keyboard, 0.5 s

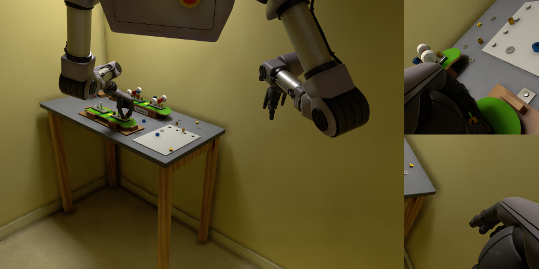R 285 343 978, 0 100 0, 9 0 100, 96, tips 15 -12 123, 26 105 124, 5 106 125, -16 106 122, -40 102 103. L -322 503 1209, -2 100 1, -77 -1 -64, 5, tips 16 -38 124, 21 -58 125, 5 -57 125, -11 -40 63, -27 -38 57. Base. Camera 1348, 4 43 90, 100 -8 0

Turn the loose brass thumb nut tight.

L> a2 r1 e48 x5 thumb -1 1 0 ring 0 -1 -5 little 0 -1 -3
